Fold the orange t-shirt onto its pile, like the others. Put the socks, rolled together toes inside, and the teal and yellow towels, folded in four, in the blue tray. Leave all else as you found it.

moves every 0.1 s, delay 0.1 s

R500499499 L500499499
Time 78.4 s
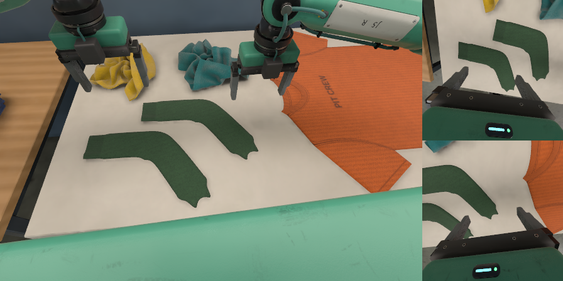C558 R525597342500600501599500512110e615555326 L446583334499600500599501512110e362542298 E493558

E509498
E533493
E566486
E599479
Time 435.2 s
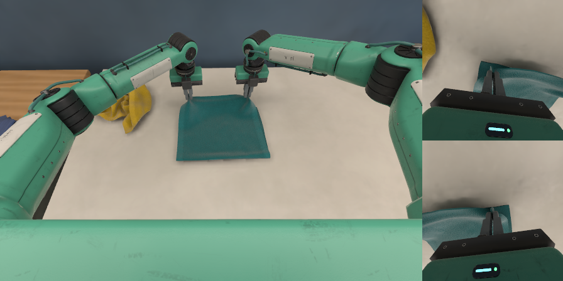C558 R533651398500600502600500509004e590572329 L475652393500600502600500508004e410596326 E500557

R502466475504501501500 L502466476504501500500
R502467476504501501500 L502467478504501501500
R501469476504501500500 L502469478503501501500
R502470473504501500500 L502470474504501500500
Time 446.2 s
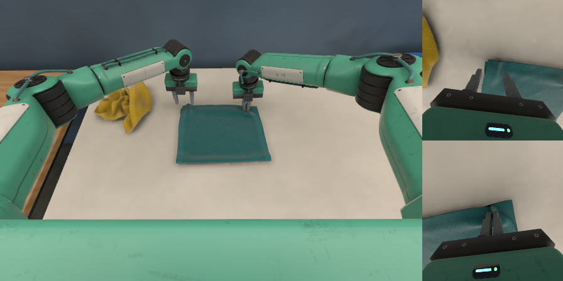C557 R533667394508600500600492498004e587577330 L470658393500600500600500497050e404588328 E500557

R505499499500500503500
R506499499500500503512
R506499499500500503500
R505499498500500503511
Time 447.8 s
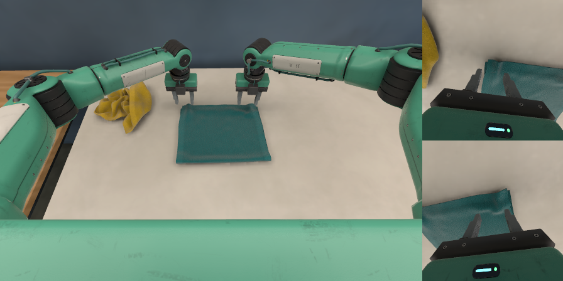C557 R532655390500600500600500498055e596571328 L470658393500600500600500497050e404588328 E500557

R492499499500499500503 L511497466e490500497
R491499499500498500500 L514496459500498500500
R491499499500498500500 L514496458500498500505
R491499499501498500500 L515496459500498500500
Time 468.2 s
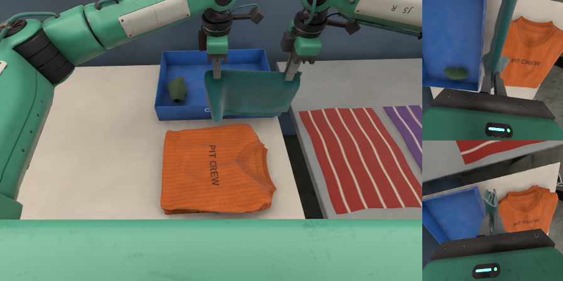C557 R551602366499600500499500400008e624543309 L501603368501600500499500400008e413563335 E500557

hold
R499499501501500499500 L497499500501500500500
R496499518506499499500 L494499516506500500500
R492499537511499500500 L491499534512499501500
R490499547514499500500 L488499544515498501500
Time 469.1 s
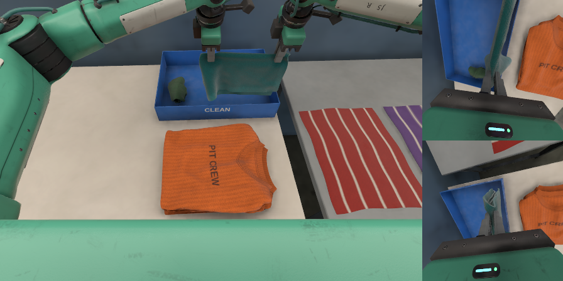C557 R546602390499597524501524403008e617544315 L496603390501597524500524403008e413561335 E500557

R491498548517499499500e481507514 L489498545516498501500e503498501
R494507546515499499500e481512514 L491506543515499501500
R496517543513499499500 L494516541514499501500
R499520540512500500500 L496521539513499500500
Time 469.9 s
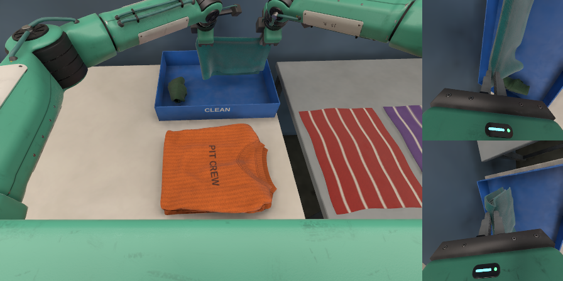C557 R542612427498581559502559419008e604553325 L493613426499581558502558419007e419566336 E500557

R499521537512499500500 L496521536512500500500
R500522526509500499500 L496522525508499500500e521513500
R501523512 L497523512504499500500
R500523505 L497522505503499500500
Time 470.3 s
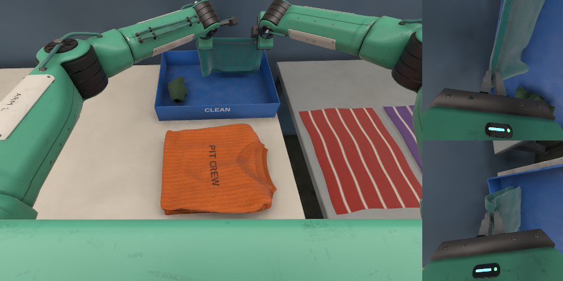C558 R542622442498572570501570428008e596562328 L492623441499572569501569428007e427573335 E500557

R501524504502500499500 L497524503
R501525505 L497525504502499500500
R501525504 L497525504
R501522496 L497523496
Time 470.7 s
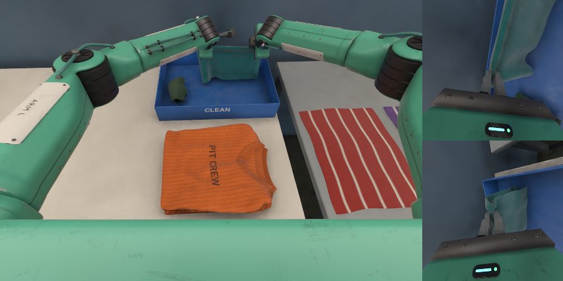C557 R542632445498571571501571429008e592568330 L492633444499570571501571430007e431578335 E500557

R501520487500500499500 L498520486499499500500
R501518481499500499500 L497518481498499500500
R502518480498500499500 L498518481
R502519481498500499500 L498520481498500500500
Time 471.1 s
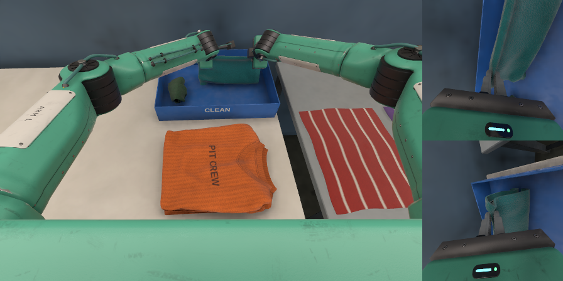C557 R542641441498571570501570429008e593573329 L492642440499571570501570429007e430583334 E500557

R502520482498500499500 L498520481e495508498
R501518483496500499500 L498517482497499500500
R501515483495500499500e500502499 L498514482495499499500
R501513483495500499500 L497513483494499499500
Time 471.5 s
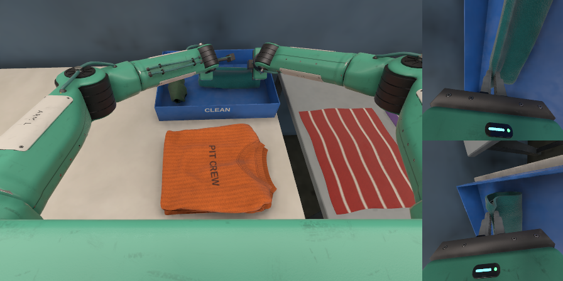C557 R542649434498574567501567426008e596576327 L493650432499573568501568427007e427586333 E500557

R501512483494500499500 L498514483494499500500
R501513483494499499500 L498514483494499500500
R502513484494499499500 L499513483493499500500
R502512485494500498500 L499512485494499500500
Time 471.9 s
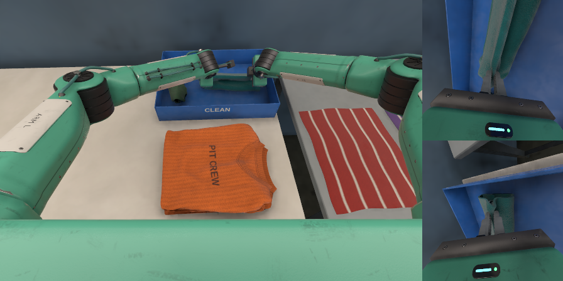C557 R542655427498579561502561421008e598576326 L492656426499579562501562421007e425588332 E500557

R502510487494500498500 L498511487494499500500
R501510488494500499500 L497510488494499499500
R501510489494500499500 L498509488494499499500
R501510489494500499500 L498510488494499500500
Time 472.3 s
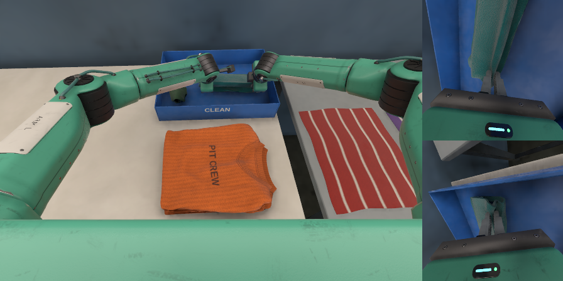C557 R542659422498584554502554416008e598577326 L493661421499584555502555416007e424590331 E500557

R501510489494500499500 L498510489494500500500
R502507493 L498507492
L497503496498499500500
R501502498
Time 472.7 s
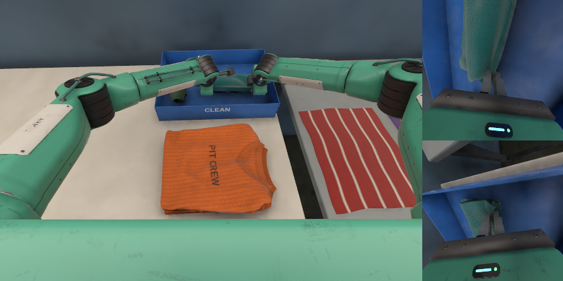C557 R542663419498587549502549413008e598578326 L493664418500587549501549413007e424592331 E500557

hold
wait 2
R501490503501499499500 L497490503500499501500
R501477508502499499500 L497477507502499501500
R501470511503500499500 L497470509503499500500e501485506
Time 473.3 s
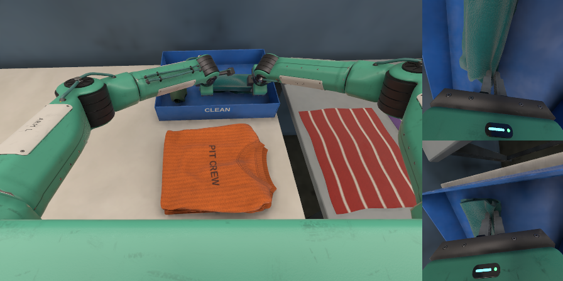C557 R542661419498587549502549413008e599577326 L493662418499587550501550413007e424591331 E500557

R500469511504500499500 L497469510504499500500e500484505
R500468511504500499500 L497468510504499500500e502486505
R500468511504500499500 L498468510504499500500e502487504
R500468511504500499500 L498468510504499500500e503486504
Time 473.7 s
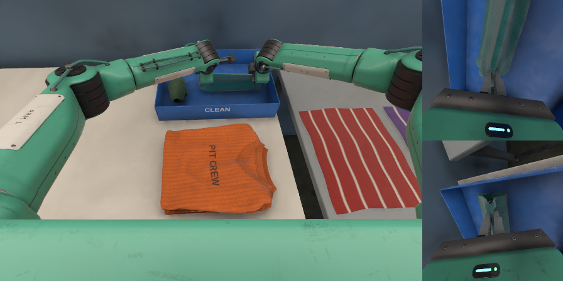C557 R542648424498584554502554416008e600571326 L493650423499584554501554416007e423584333 E500557

R500470512505500499500 L498470511504499500500
R499473518506499499500 L497473517506500500500
R499478523507499499500 L497478523507500500500
R499479527508500500500 L497480527508499500500
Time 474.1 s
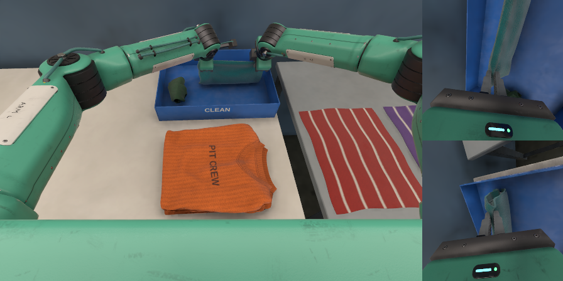C557 R542637430498581559502559419008e599566327 L493638429499580559501559420007e423579334 E500557

R499480528509500500500 L497480527509499500500
R499480527509500499500 L497479526509499500500
R499479526508500499500 L497479525508499500500
R500479527508500500500 L497479526509499500500
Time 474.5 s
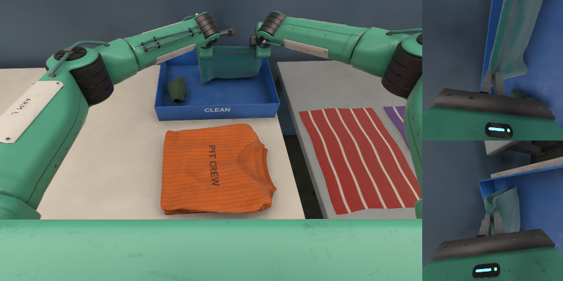C558 R542628442498573568502568427008e594566329 L492629441499573568502568427007e429576335 E500557

R500481525508500500500 L497480524508500500500
R500488515506500499500 L497487514505500500500
L497494504503499500500
L498498499
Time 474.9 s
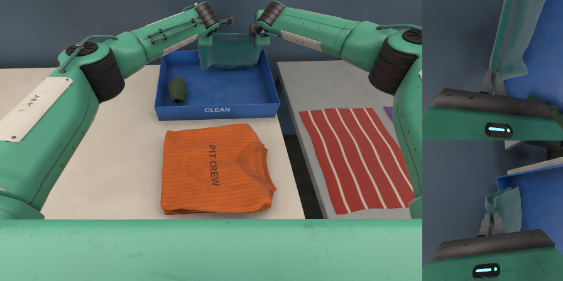C558 R541621452498567574501574433008e588565331 L492623450499567574501574433007e435574335 E500557

hold
hold
hold
hold
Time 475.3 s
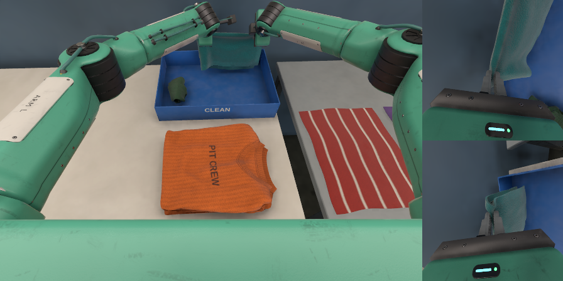C557 R542621452498566575501575434008e588565331 L492622451499566575501575434007e436574335 E500557

hold
hold
hold
hold
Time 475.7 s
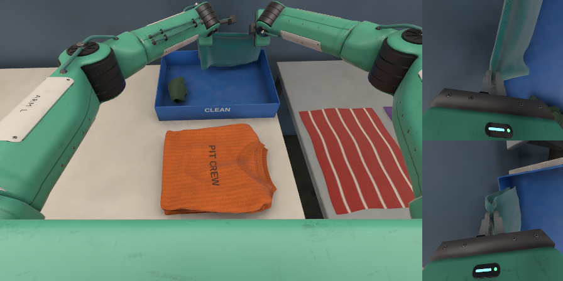C557 R542621452498566575501575434008e588565331 L492622451499566575501575434007e436574335 E500557

hold
hold
hold
hold
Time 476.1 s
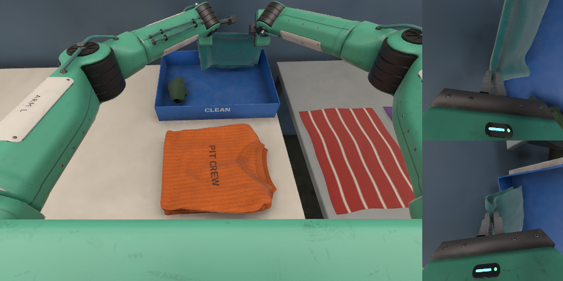C558 R542621452498566575501575434008e588565331 L492622451499566575501575434007e436574335 E500557

hold
hold
hold
hold
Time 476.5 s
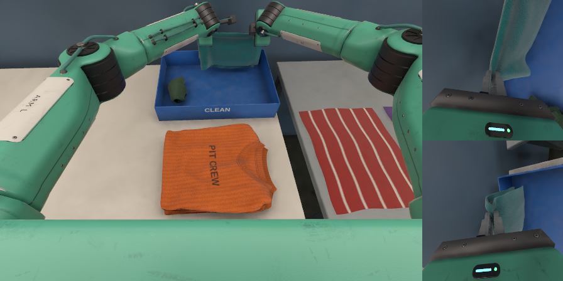C557 R542621452498566575501575434008e588565331 L492622451499566575501575434007e436574335 E500557

hold
hold
hold
hold
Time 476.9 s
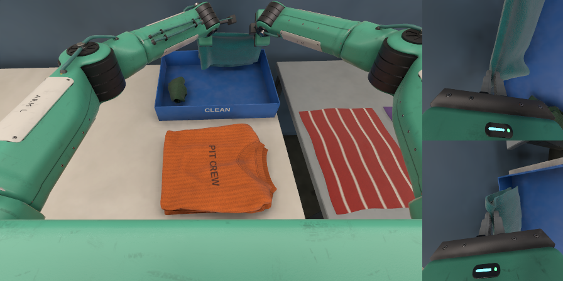C558 R542621452498566575501575434008e588565331 L492622451499566575501575434007e436574335 E500557

hold
hold
hold
hold
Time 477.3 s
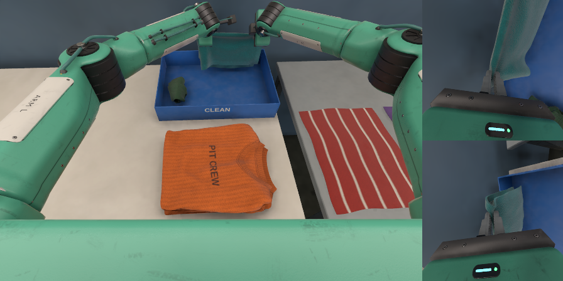C558 R542621452498566575501575434008e588565331 L492622451499566575501575434007e436574335 E500557

hold
hold
hold
hold
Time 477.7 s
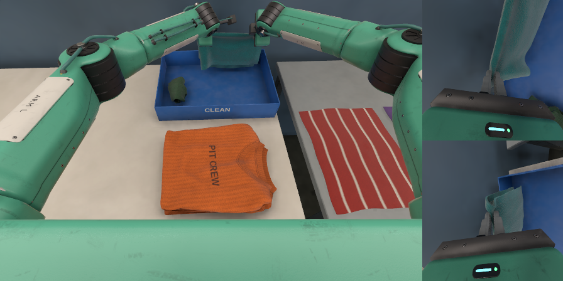C558 R542621452498566575501575434008e588565331 L492622451499566575501575434007e436574335 E500557

hold
hold
hold
R500506498 L498506497
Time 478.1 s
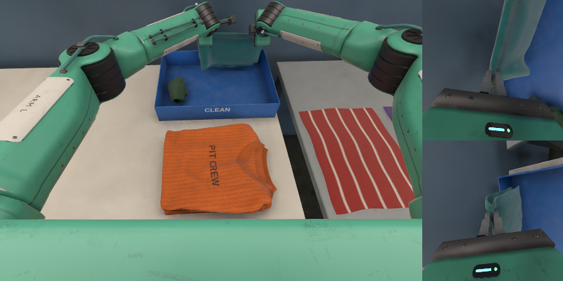C558 R542621452498566575501575434008e588565331 L492622451499566575501575434007e436574335 E500557

R500513496 L498514496
R501517496e494508501 L498518495
R501516494 L498516494e504507499
R501513485499500499500 L498514484499500500500
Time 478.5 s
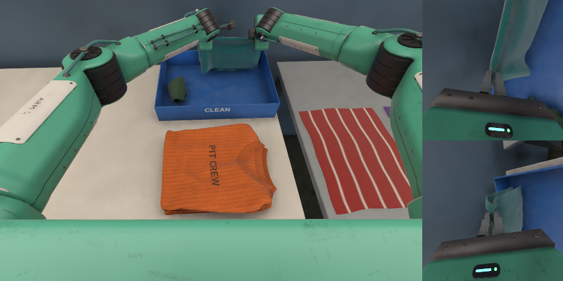C557 R542626451498566575501575434008e588567331 L492627450499566575501575434007e436577335 E500557

R501512474498500499500 L499511474498500500500
R501510469497500499500 L499511469497499500500
R501510469497500499500 L499510469497499500500
R502510472496499499500 L499509472496499499500
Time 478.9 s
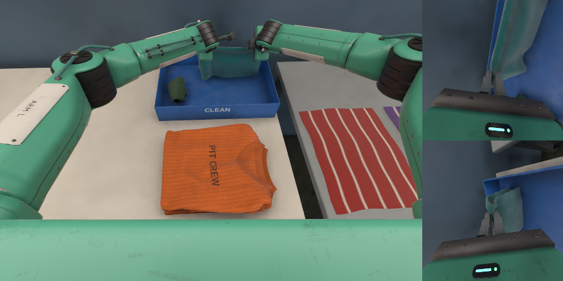C557 R542632443498568573501573432008e595568329 L492633441499568573501573432007e428578335 E500557

R502509475495499499500 L499509474495500499500
R502507476495500499500 L500508475495500500500
R501507475496500499500 L499508475496499500500e492501499
R501508475496500499500 L499507475496499500500
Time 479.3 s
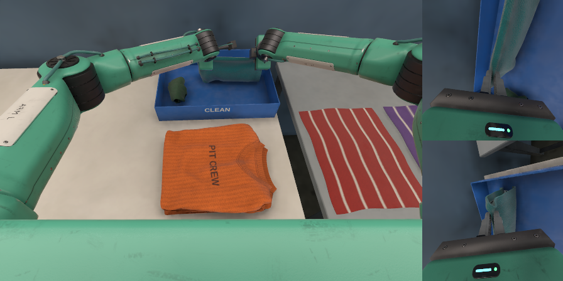C557 R542636432498573569502569427008e601567326 L493637431499572569501569428007e422580334 E500557

R501508476495500499500 L499507475495500500500
R501509476493500499500 L499509476493500499500
R501510477491500499500 L499511477491499499500
R501511478490500499500 L499512477490499500500
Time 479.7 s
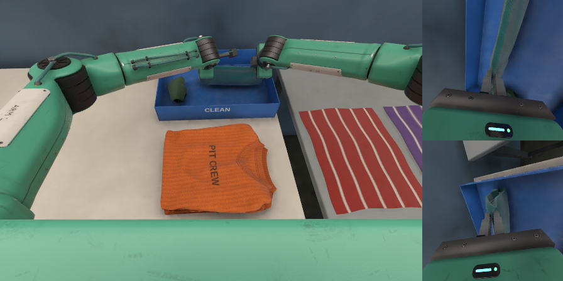C557 R542639422498577563502563423008e605567324 L493640421499577564501564423007e417581333 E500557

R501511477491500499500 L499511477490499500500
R501511477491500499500e500500500 L500511477491500500500
R501511477490499499500e500499500 L500511477491500500500
R500511480490499499500e499501500 L499512479490499499500
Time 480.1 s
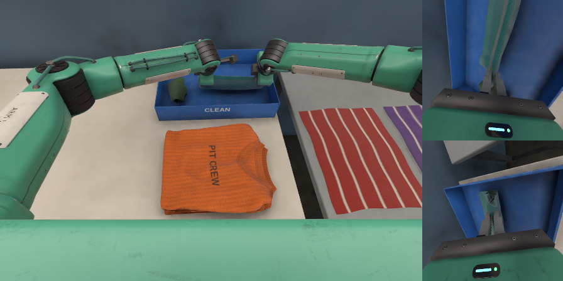C557 R543644413499585553502553415007e607567323 L493645412499585553501553415007e416583332 E500557

R501511483491500499500e496503502 L499512482490499499500
R500511485491500499500 L499511484490500500500
R500511485490500499500 L500510484491500500500
R501511484490500499500 L500510484491499500500
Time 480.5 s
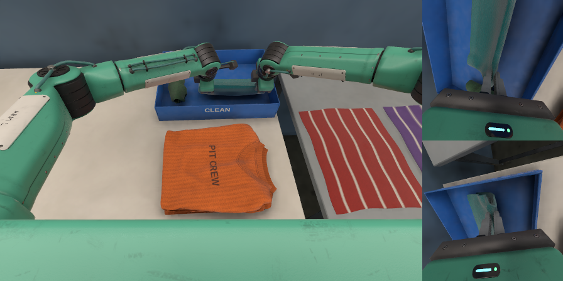C557 R543650406499591541502541409007e607568323 L493651404499591541502541409007e416585332 E500557

R500510485491500499500 L499510485491499500500
R500506490 L499506490494500500500
hold
hold
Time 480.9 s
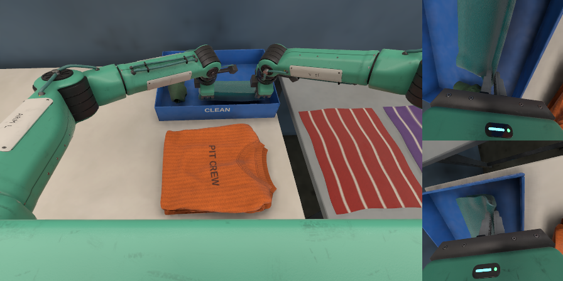C557 R543654401499595530502530405007e606569323 L493655399499595530502530405007e416587331 E500557

hold
R500505500499500500500 L499506500
R500512501 L499512501499500500500
R500515501498500500500 L499515501498500500500
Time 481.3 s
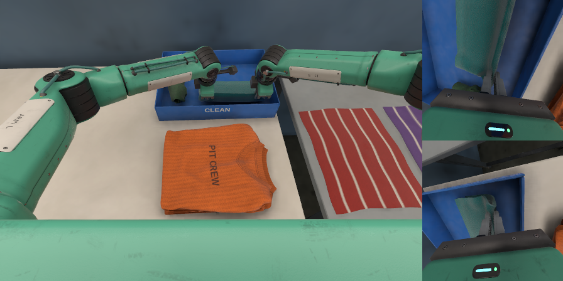C557 R543656401499596529502529404007e606570323 L493657399499595530502530405007e417587332 E500557

R500514502 L498514502
R500509506502500500500 L498510505502500500500e507503501
R499504509505500499500 L498505509505500500500
R500503511506500499500 L499502512506500500500
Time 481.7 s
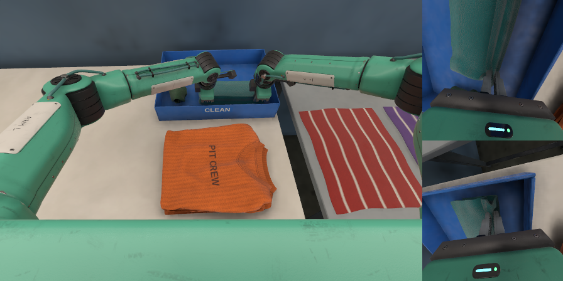C557 R543661403499595530502530405007e604573324 L493662402499595531502531405007e419589331 E500557

R500503512506500500500 L498503512506500500500
R500504512506500500500 L498503512506500500500
R500504512507500500500 L498503513507500501500
R500503514509500500500 L498503515509499501500
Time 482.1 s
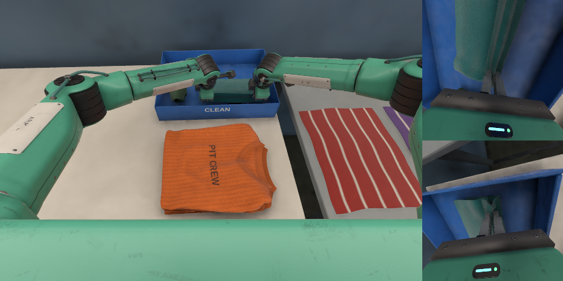C557 R543662409499592538502538408007e602575325 L493663407500592539502539408007e420590331 E500557

R500503516510500500500 L497503516510499501500
R499503517511500500500 L497503517511500501500
R499503516510500500500 L497502516510500500500
R500503510507500500500 L498502510507500500500
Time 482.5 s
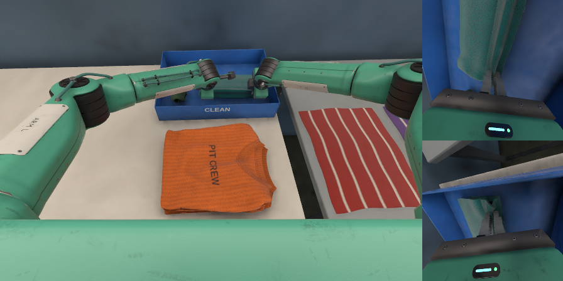C557 R542662416498586551502551414007e601577325 L493664414499586552502552414007e421591331 E500557

L498502504
hold
hold
hold
R501497496496500499500 L498496495496499500500
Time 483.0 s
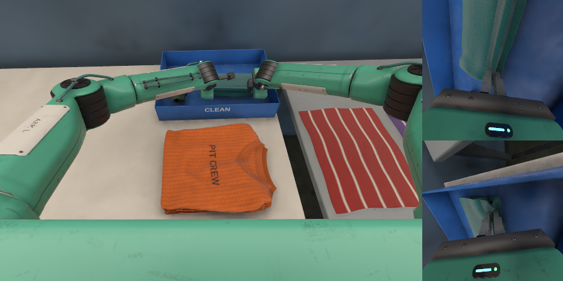C557 R542663418498583555502555417007e601578325 L493664416500584555502555416007e422592331 E500557

R501491491493500499500 L499491490493499500500
R501488488491500499500 L499488488492500500500
R501487486491500500500 L499486487491500500500
R500490483490500500500e499490502 L499489483490500500500
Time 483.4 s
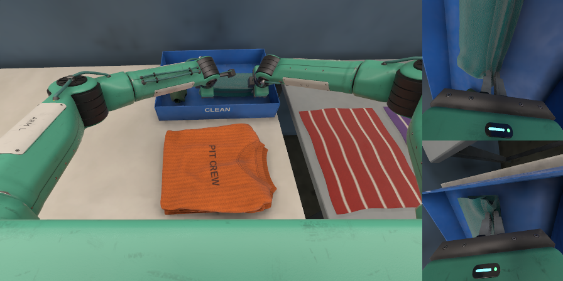C557 R543660414499588548503548412007e602575324 L493661412499588548502548412007e421590331 E500557

R501495479489500499500 L499496480489500500500
R501498479488500499500 L499499479489500500500
R501499479488501499500 L500500479489500500500e502498501
R501502482490501499500 L500503481489500500500
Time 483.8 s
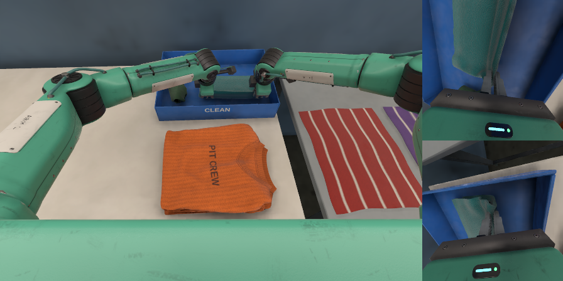C557 R543658407499594534503534406007e603572325 L493659405500594534502534406007e419589331 E500557

R500505484491500499500 L499506484490500500500
R500508485491500499500 L499507485491500500500
R500508486491500500500 L499508486491500499500
R500507490493500500500 L499508490493499500500
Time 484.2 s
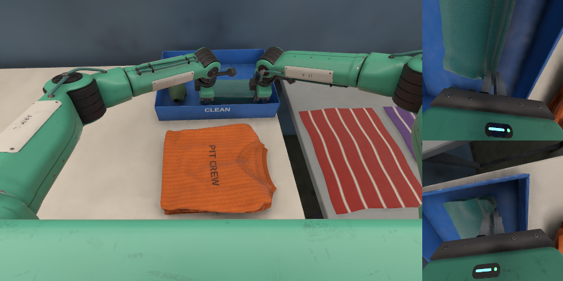C557 R543661400500598520503520402007e602572325 L493661398500598520502520402007e420589331 E500557

R500506494 L499507495496499500500
R500506496498500499500 L499506496498500500500
R500506496498500499500 L499505497498500500500
L499504497
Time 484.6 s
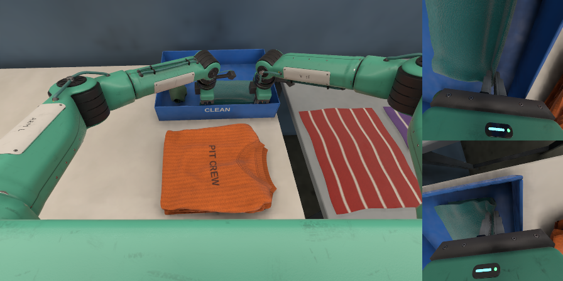C557 R543664397499599514503514401007e601574325 L493665396500599514502514401007e421591331 E500557

R501502498499500500500 L499502498
hold
hold
R500501499 L499501499
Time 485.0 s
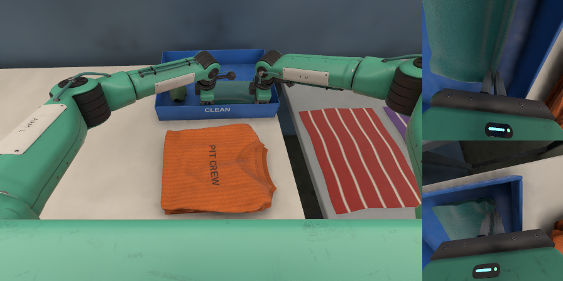C557 R543664397499599513503513401007e601575325 L493665396500599513503513401007e422591331 E500557

R500500502 L499500501
R500500508500500499500 L498500508500500500500
R500501514501500499500 L498501514502500500500
R500501517502500500500 L498501518503500501500
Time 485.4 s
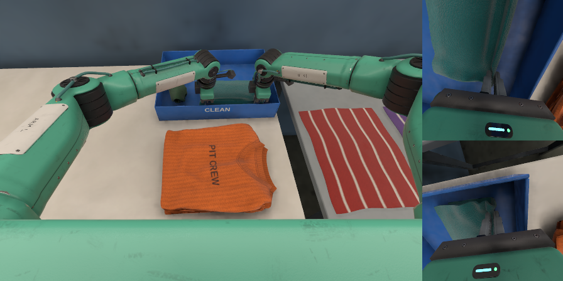C557 R543664400500599513503513401007e600575326 L493665399500599513502513401007e423591331 E500557

R500501518503500500500 L498501519
R500501519503500500500 L498501518502500500500
R500501519503500500500 L497501518503500500500
R500501518503500499500 L497501518504500501500
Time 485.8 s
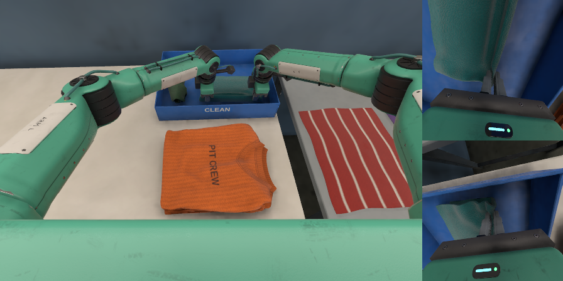C557 R543664408499599516503516401007e595576328 L493665406500599517502517401007e428591332 E500557

R500501517503500499500 L498501517
R500502511 L498501511502500500500
hold
hold
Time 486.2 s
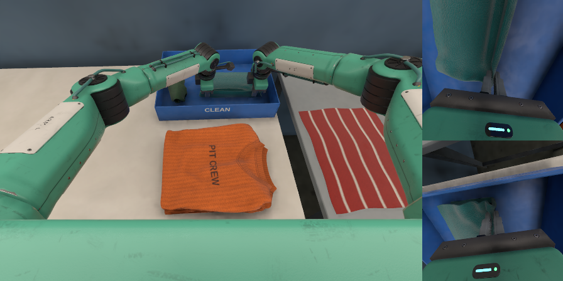C557 R543664414499598519503519402007e590578329 L493665412500598520502520402007e433590332 E500557

hold
R500501508507500500500 L498501509506499501500
R500501517513500500500 L498501517512499501500
R500502520515500500500 L498500520515500501500e500499500
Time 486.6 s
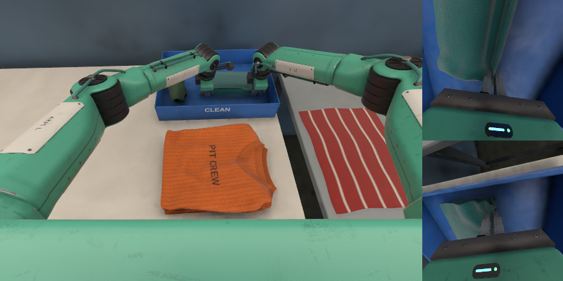C557 R543664416499597525503525403007e591578329 L493665415500597526503525403007e433591332 E500557

R500502520515500500500 L497501520516500501500e499499500
R500501520516501500500 L496500520516500501500
R500502520517501500500 L497501520516500501500
R501502519517500500500 L498500520517500501500
